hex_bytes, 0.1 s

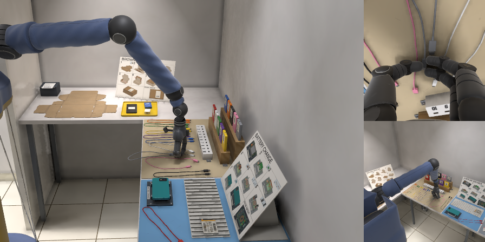R 11 997 1748, 0 100 1, 24 -1 97, 4, tips 0 -14 159, 15 13 161, -15 11 160. Base. Camera 1012, 1 42 91, 100 -3 0

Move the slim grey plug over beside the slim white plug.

7CA81781A8028067E7FFF800800800800800800800800800800800800
